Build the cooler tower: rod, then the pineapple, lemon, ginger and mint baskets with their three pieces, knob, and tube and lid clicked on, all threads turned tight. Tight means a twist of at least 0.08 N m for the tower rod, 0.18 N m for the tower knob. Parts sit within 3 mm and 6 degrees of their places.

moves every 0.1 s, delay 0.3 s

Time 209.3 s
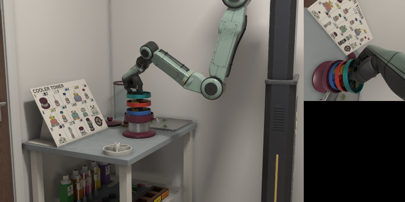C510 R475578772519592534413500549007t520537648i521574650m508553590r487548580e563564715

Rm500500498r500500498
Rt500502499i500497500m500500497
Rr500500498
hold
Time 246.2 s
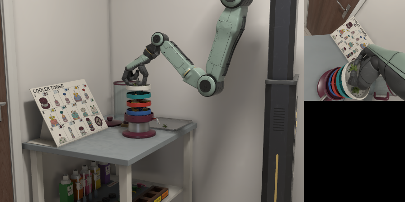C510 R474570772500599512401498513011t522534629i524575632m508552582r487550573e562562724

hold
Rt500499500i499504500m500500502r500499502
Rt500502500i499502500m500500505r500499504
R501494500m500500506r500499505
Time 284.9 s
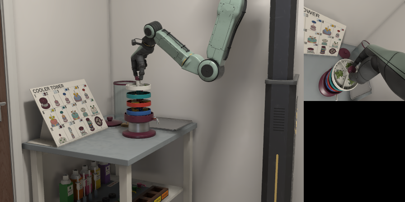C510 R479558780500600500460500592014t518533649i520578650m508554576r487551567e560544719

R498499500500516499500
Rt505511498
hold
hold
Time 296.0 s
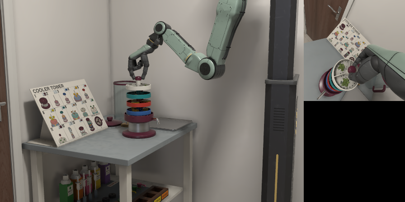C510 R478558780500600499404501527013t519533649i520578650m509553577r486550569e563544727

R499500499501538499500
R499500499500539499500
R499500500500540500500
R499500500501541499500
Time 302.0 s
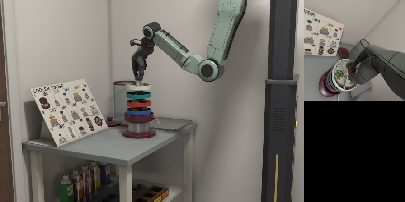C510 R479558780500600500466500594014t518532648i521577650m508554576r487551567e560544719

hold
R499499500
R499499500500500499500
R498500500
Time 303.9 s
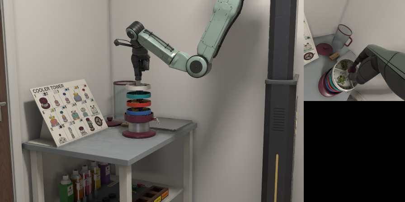C510 R479558779500600500522500598014t519533649i520578650m508554576r486552567e548540721

R501500500500460501500t500499500
R501500500500461501500t500496500i500503500
R500500501500462501500t500497500
R500500501500463501500i500503500m500500501r500499501
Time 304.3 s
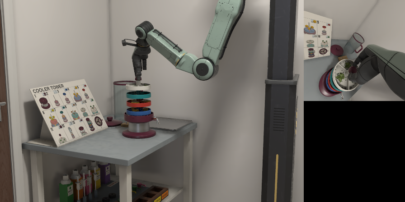C510 R478558779501600500476501597017t519531649i520580651m508554576r486552567e557543720

R500500500500463501500t500501500m500499507r500498506
R500501500499463500500
R500500500499463500500m500500507r500499506
R500500500499461500500m500501505r500499506
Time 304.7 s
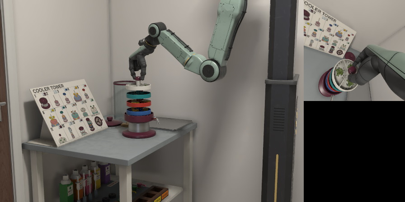C510 R478558780501600500426500567021t519528649i520583651m508554576r487552568e564545721

R500501500499460500500m500501504r500499506
R500500501499459500500
R500500500499457500500m500500503
R500500500499456500500
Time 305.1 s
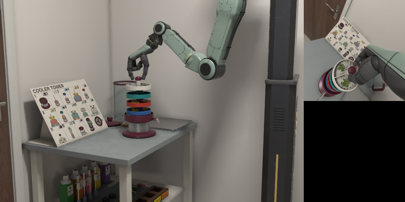C510 R478558779501600500401501515020t519529649i520584651m508553584r487549575e562543728

R500499500499467500500
R500499500499486500500m500499502
hold
hold
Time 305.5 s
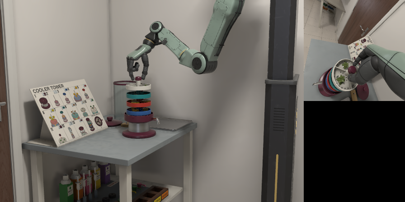C510 R478558779500600501413500451021t519529649i520584651m508553588r487549579e554537741

hold
hold
hold
R500501500500500499500
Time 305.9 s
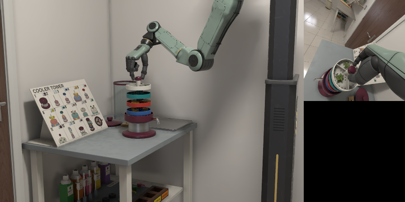C510 R478558779500600500419500441020t519529649i520584651m508552590r487549579e552535743

hold
hold
hold
Rt500501500i500497500
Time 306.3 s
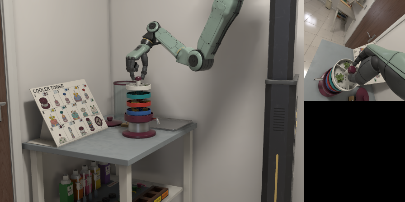C510 R478558779500600500419500441020t519529649i520584651m508552590r487549579e552535743

R500500501500501500500t500505500i500494500
R500500500500503500500t500506500i500492500
R500500500500504500500t500505500i501492500
R500500500500503500500t500502500i500495499
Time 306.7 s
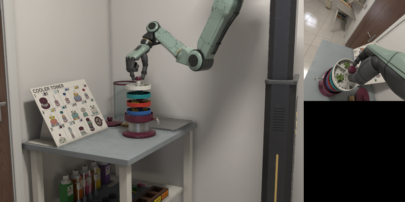C510 R478558779501600500419500441019t519529649i520582651m508552590r487549579e552535743

R500500500500503500500t501506498i501492497m500500498r500500499
R501500500500504500500t502510497i502489496m500499496r500500496
R501500500500504500500t502511497
R501500500500503500500t502511498m500500496r500500496
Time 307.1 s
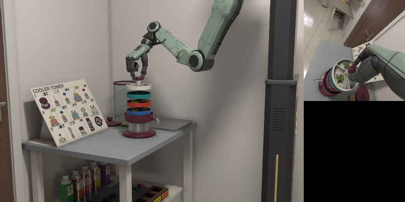C510 R478558779501600500416500445015t519531649i520578651m508552590r487549579e552536743

R501499499500503500500t502511498i501488497m500500496r500500497
R500499499500506500500m500500496r500500497
R500500500500521500500m500500496r500501497
R501500500500537500500m500500496r500501497
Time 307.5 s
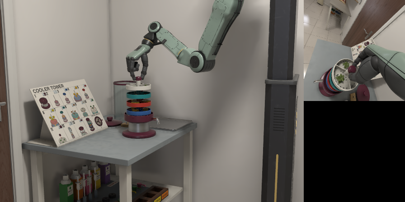C510 R478558780501600500413500450013t518533648i521578650m508552585r487549575e554537742

R501499499501542501500
R501500499501541501500m500500497r500501497
R500500499501540500500
R500500499501539500500t504511497m500501498r500501498
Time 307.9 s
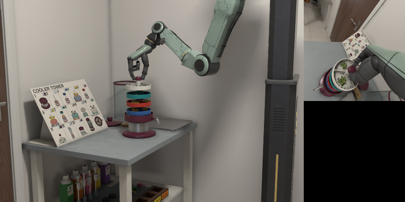C510 R478558780501600499401501487013t518532649i520577650m509552580r487550571e558540736

R500500499501538500500
R500499499500538500500
R500499499500537500500m500502499r500501499
R499500499501537500500
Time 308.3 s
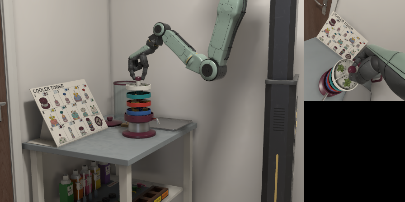C510 R478559780500600499411500546013t518532649i520577650m509552577r487551568e564545724

R499499499501538499500
R499499499500539499500
R498499499500540500500
R498499499501542499500
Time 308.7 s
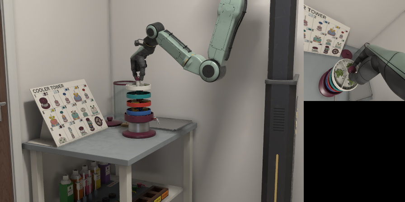C510 R479559780500600499451500587014t519532648i520577650m509554576r487552567e563545719

R498499499501538499500
R498499499500521499500
hold
hold
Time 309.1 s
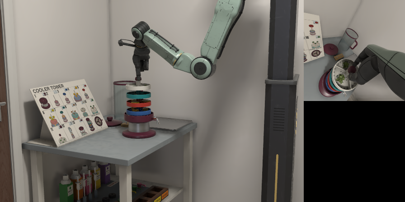C510 R479559779500600500511500599015t518532648i520577650m509554576r487552567e552542720

R500500500500500500500
R500500500
hold
hold
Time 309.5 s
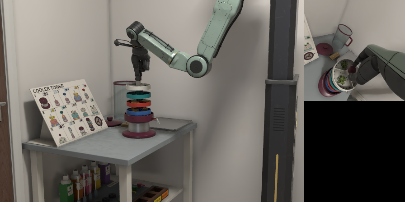C510 R479559779500600500522500597014t519532648i520577650m509554576r487552567e548540721

hold
R500500500
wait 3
R498499500500499500500t502507499i501494499
R497499500500494500500t500501500i500499500
R497499500500479500500t500499500i500501500
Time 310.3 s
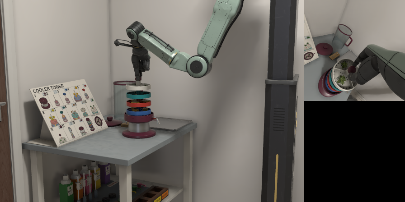C510 R479559779500600500522500597014t519532648i520577650m509554576r487552567e548540721

R498499500500465500500
R500499500500460500500t501499500
R501499500500460501500t500499500i500501500
R500500501500461501500t500497500i500503500
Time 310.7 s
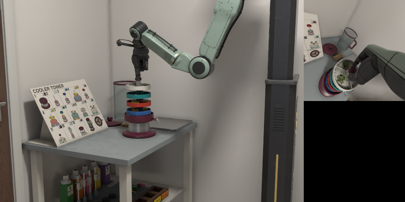C510 R478558779501600500500500600017t519531649i520579651m509555576r487552567e551541720

R500500501500462501500t500497500
R500500500499463501500
R500500500499463500500t500500499i499502500m500499506r500498505
R500500500500463500500t500501500m500498509r500499506
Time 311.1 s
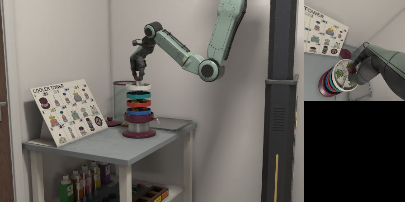C510 R478558779501600500442500582020t519529649i520581651m509555576r487552567e562545720

R500500500500462501500t500502500m499498509r500499506
R500500500499461500500r500499507
R500500501499460500500i500499499m500499504
R499500501499459500500m500500503r500499504
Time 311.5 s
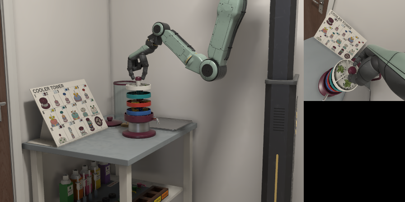C510 R478558779501600501407500537021t519528648i520584651m509553583r487550572e564545724

R500500500499457500500r500499502
R500500500499456500500m500501502
R500500500499468499500
R500500500499486499500
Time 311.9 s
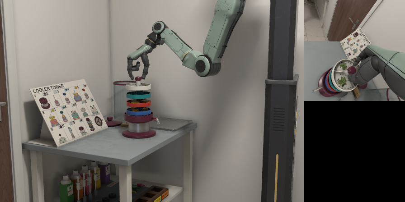C510 R478558779500600501403500475019t520529648i520583650m508552588r487549578e559541734

hold
hold
hold
Rt500499500i500501500r500500501
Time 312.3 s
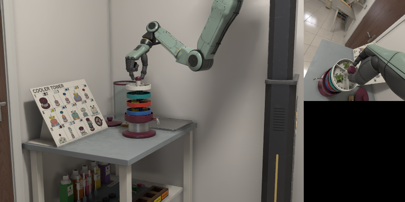C510 R477558779500600500420500441019t519529648i520583650m508552589r487548579e552535743

R500500501500502500500t500503500i500497500
R500500500500503500500t500504500
R500500499500503500500i500496500
R500500499500503500500t500499500i500496500
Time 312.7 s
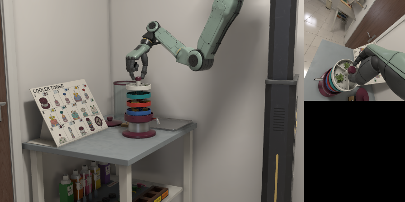C510 R478558779500600500419500441020t519529648i520584650m508552589r487548580e552535743

R500500500500503500500i500496500
R500500500500504500500i500496500
R500500500500504500500i500501500
R500500500500503500500t501505499i501497499r500500499
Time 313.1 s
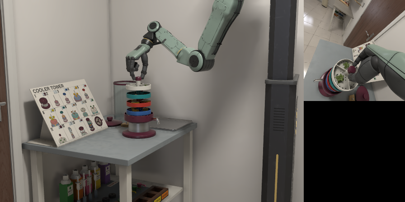C510 R478558779500600500416500445016t519530649i520579650m508552589r487548580e553536742

R500500500500503500500t501509498i501493498m500500497r500500497
R500500500500506500500t501511498i501491498m500500496r500500496
R500500500500521500500i501491498
R501500500500537500500m500500496r500500496
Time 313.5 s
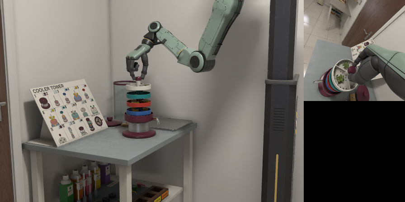C510 R478558779500600500414500450015t519531648i521578650m508552589r487548580e553537742

R501499499501542500500m500500496
R501500499501541500500m500500496r500500497
R501500500500540500500t503509498m500500496r500501497
R501500500500539500500
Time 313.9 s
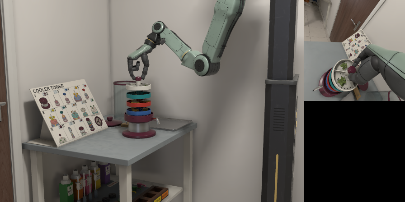C510 R478558780500600499401500487014t518532648i521577650m508553584r487548575e558540735

R501500499501538500500m500500496r500501497
R501500499501529500500
R500500499501514500500m500501497r500501497
hold
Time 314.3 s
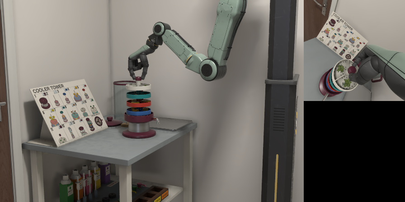C510 R478558780500600499412501547014t518532648i521577650m508553579r487549571e564544724

hold
Rt505509499r500502499
hold
hold
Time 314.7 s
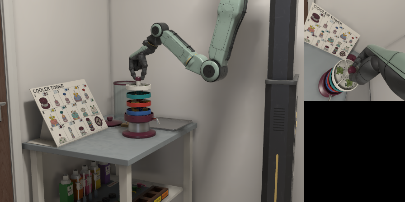C510 R478558780500600500422500563014t517532648i521577650m508554576r487550568e565545721

R500500498
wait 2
R500500499500502500500t506511498i501489497
R500500499500505500500t507516496i502484495
R500500499500512500500
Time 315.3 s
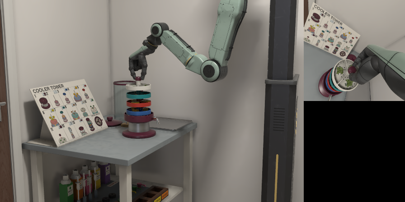C510 R478558779500600500422500563014t517532648i521577650m508554576r487552567e565545721

R500500499500520499500t507518496i502482495
R500499499500523499500
R500500499500524500500
R500500498500525500500
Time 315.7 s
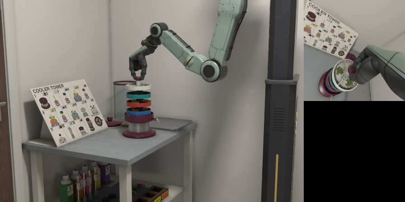C510 R478558779500600500428500569013t517533648i521577650m508554576r487552567e564545720

R500500498500524500500
R500500499500524500500
R500500499500524499500t510517496i503482495
R499500498500524499500
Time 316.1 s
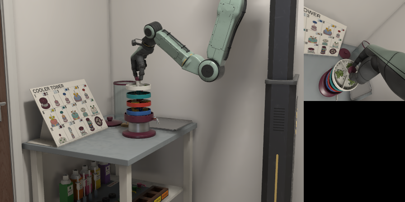C510 R479558779500600500457500590013t517533648i520578650m508554576r487552567e561545719

R499500498500525500500
R499500499500525500500
R498500499500523499500
R498499499500514499500t512517495
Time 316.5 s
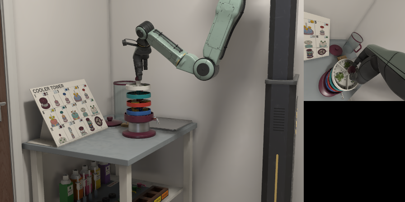C510 R479558779500600500491500600012t515534648i521577650m508554576r487552567e555543719

hold
R498500499
Rt514517496
R500500500500500500500
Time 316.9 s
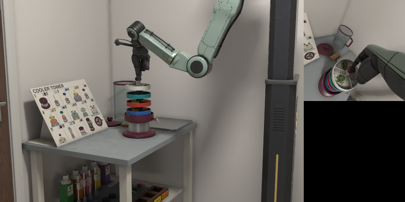C510 R479558779500600500521500598012t514534648i522577650m508554576r487552567e548540721

hold
hold
hold
Rt512515497i501486496
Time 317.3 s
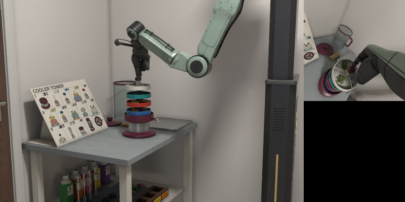C510 R479558779500600500521500598012t515534648i522577650m508554576r487552567e548540721

R498500499t505506499i500494498
Rt499500500i500501500
Rt500499500
hold
Rt502499500i500500499
Rt502498500i500501500
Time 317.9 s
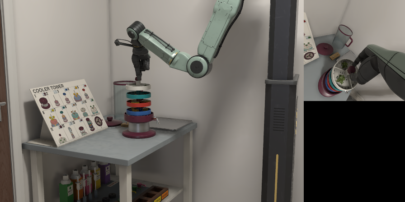C510 R479558779500600500521500598014t513533648i521579650m508554576r487552567e548540720

Rt502494500i499506500m500499503r500499502
Rt503493500i498509500m500499507r500497507
Rt503495500i498507499m500498509r500497508
Ri499502499m500499508r500498508
Rt502500500i500499500m499500506r500499506
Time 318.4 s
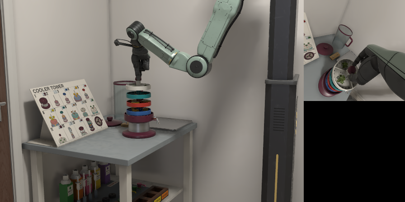C510 R479558779500600500521500598018t516530648i521581650m508553576r487552568e548540721

R500499500m499501504
R499493500500494499500
R498485500500486498500m500501502r500500501
R497480500500480492500
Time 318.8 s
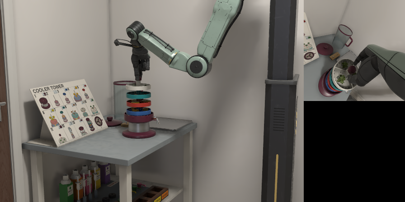C510 R479558779500600500521500598025t519525648i520587650m508552587r487549577e548540721

R497479499500478485500
R496482499500481485500
R496486500500485488500
R499492500500491493500
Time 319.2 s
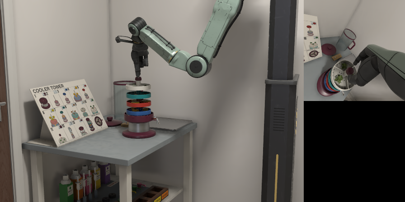C510 R478552779506600501502499600025t519525648i520587650m508552589r487548579e547540721

hold
hold
hold
hold
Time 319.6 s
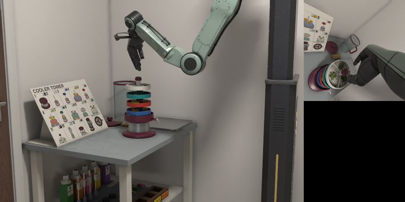C510 R478546779524597505479500598025t519525648i520587650m508553589r487548580e542537722

hold
hold
R500500501
hold
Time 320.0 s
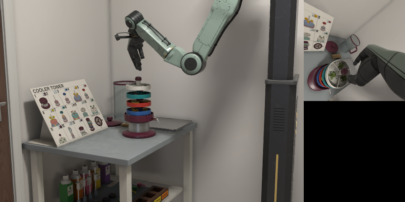C510 R478546779524597505479500598025t519525648i520587650m508553589r487548580e542537722

hold
hold
Rt500499501i499502500
Rt500487502i499517499m500500508r500500504
